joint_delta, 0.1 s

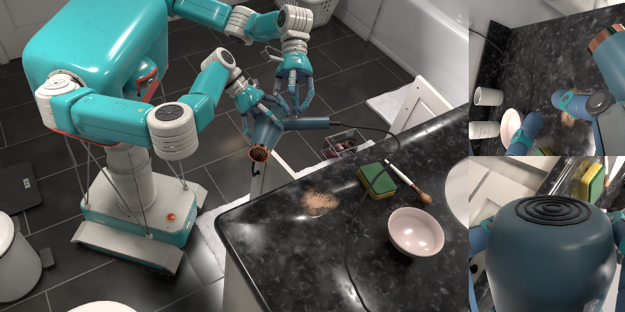R joints 102 36 -82 111 -131 100 -44, 535 -87 107, 78 -23 -58, 38 -57 73, 92, tips 0 -50 123, 53 0 123, 0 55 123, -55 0 123. L joints 88 9 -24 62 -108 72 -122, 582 -129 232, 23 -82 -53, -97 -14 -20, 16, tips 0 15 123, 96 0 109, 0 -14 123, -96 0 109. Torso joints 333. Camera 609 -832 892, -14 61 -78, 96 28 5

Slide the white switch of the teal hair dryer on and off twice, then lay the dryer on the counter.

R502500501505498504502485t500534492i449499485m500448485r551499486 L520505507476512505493500t500500500i500500499m500500500r498500498
